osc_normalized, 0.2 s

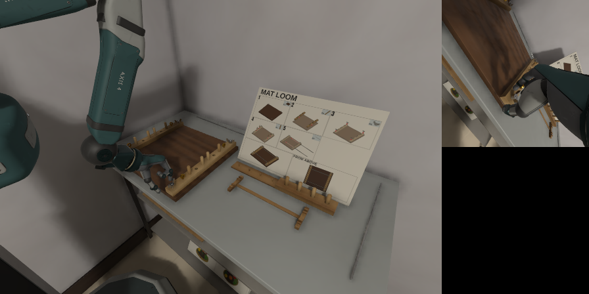R 369 -2 63, 11 -25 -96, 95 32 2, 27, tips 15 18 124, 15 76 126, 7 44 74. Base. Camera 194 -486 526, 55 61 -57, 73 -69 -4

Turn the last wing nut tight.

[0.024, -0.030, 0.000, 0.103, 0.023, -0.167, 0.45, 0.000, 0.000, 0.000, 0.000, 0.000, 0.000, 0.000, 0.000, 0.000, 0.000, 0.000, 0.000]
